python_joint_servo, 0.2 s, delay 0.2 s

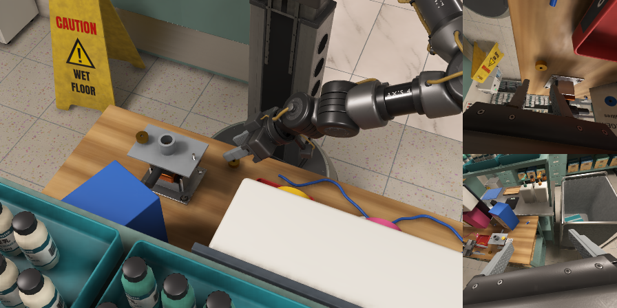R joints 20 106 12 138 -50 6 -52, 442 -372 429, 74 34 -58, 42 -91 -1, 110. L joints 84 51 -122 125 -17 -12 61, 417 148 62, 17 -66 -73, 98 14 10, 42. Torso joints 800. Camera 1029 536 972, -51 -33 -79, -54 84 -1
right.servo_j([0.346, 1.844, 0.209, 2.415, -0.876, 0.104, -0.900])
right.gripper.move(0.110)
left.servo_j([1.464, 0.894, -2.124, 2.179, -0.293, -0.210, 1.057])
left.gripper.move(0.042)
torso.move(0.800)

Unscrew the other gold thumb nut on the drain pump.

right.servo_j([0.344, 1.848, 0.212, 2.414, -0.874, 0.107, -0.898])
left.servo_j([1.780, 0.760, -2.136, 2.288, -0.568, -0.199, 0.657])
left.gripper.move(0.039)
torso.move(0.799)
